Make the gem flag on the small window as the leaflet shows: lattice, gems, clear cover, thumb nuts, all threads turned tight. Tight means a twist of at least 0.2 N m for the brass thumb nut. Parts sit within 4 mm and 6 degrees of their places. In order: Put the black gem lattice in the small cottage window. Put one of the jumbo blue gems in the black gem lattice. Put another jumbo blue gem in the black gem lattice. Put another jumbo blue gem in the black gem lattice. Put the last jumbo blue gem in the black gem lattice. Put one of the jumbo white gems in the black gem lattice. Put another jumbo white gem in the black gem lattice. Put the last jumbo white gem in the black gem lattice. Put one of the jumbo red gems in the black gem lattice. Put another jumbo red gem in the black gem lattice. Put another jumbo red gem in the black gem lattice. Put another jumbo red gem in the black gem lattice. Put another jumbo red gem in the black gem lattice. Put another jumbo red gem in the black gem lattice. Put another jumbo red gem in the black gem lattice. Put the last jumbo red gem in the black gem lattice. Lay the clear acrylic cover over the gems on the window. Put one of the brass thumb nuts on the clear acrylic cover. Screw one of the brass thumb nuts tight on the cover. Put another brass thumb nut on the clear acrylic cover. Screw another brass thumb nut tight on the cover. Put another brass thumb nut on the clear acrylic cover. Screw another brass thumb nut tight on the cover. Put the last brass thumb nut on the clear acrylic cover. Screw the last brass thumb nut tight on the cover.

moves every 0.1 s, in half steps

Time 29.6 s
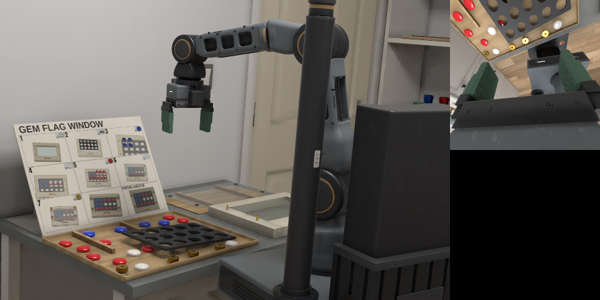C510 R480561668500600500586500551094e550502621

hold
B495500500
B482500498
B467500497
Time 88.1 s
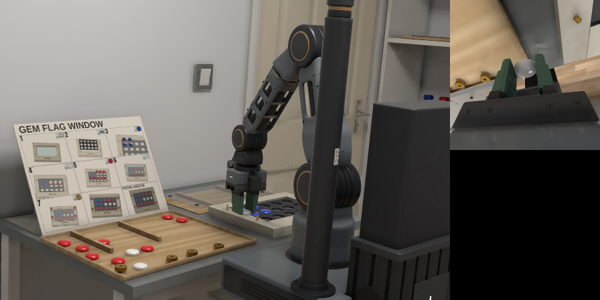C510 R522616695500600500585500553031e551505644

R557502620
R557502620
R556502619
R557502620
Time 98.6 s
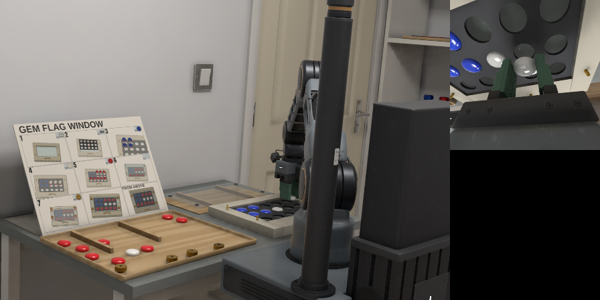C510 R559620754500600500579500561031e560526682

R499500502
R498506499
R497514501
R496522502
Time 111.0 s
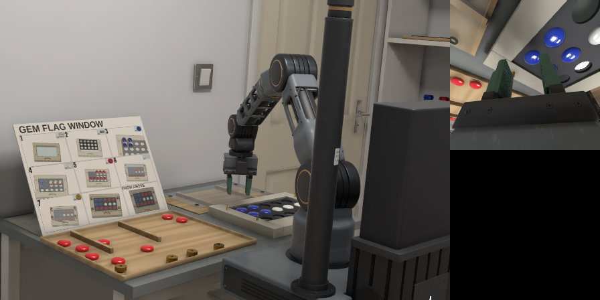C510 R516616742501600500600499509043e542522674

R387500454499458502500
R390500453499460502500
R388502452500460500500
R393508455500462500500
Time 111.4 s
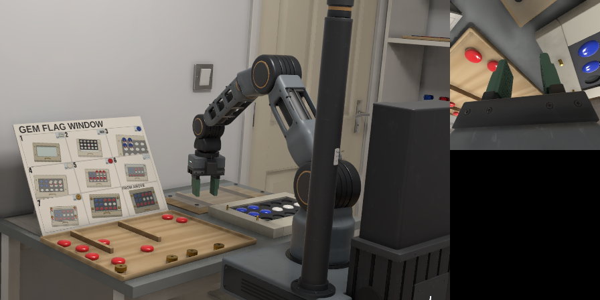C510 R491617732501600500592499539043e531524671

R400514460499468502500
R415526465499478502500
R432536472499488502500
R453536481500494500500
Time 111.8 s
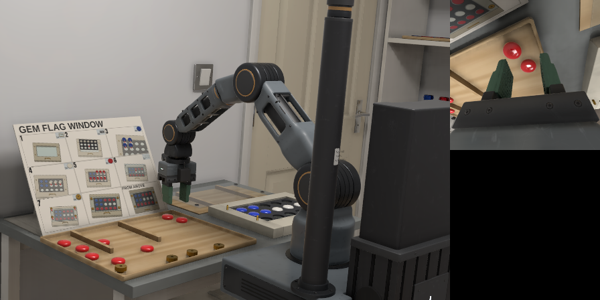C510 R473622724500600500584500555043e521529670

R472528488
R487516494
hold
R500500500
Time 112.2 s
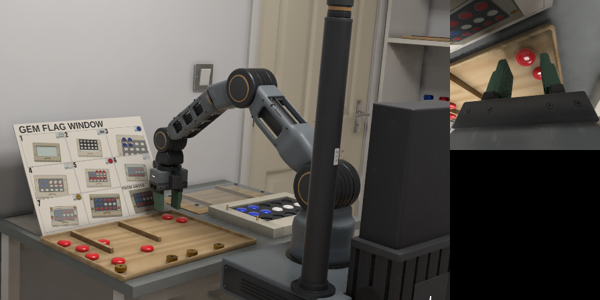C510 R469626723501600500583499556043e518532670

hold
R500502500
R503512499
R504524498499502502500
R504528498
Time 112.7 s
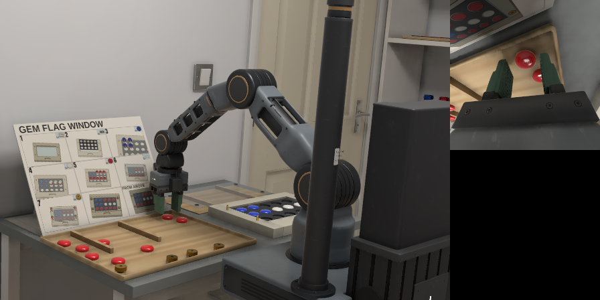C510 R469628723500600500583500555043e518533670

R503524499
R500514500
hold
hold
R500500500500500500483
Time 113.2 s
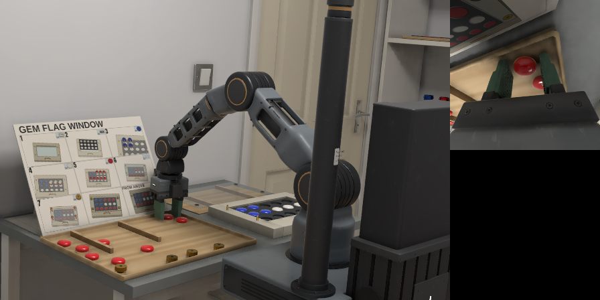C510 R469632722500600500584500555043e517534671

hold
hold
hold
hold
hold
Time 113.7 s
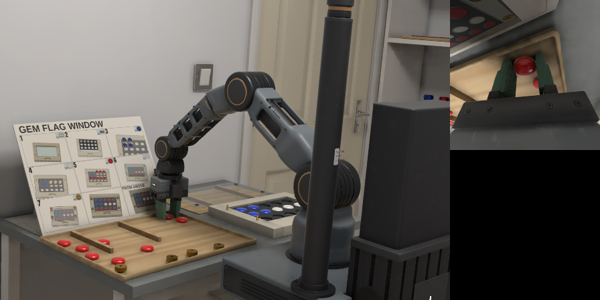C510 R469632722500600500584500555031e517534671

hold
hold
R500484500
R502466501
R508444503
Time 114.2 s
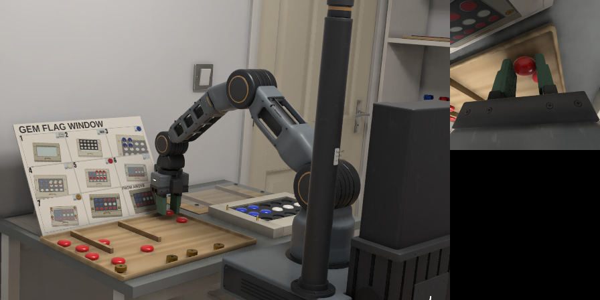C510 R469627723500600500584500555031e518533670

R518434509
R546444521
R576466534
R599484546
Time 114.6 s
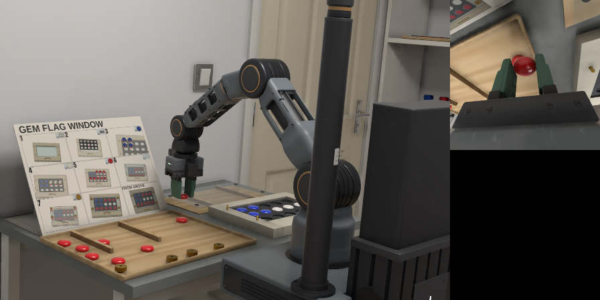C510 R482617728499600500584501555031e525526669

R607494552
R612500552
R613500554
R613500554
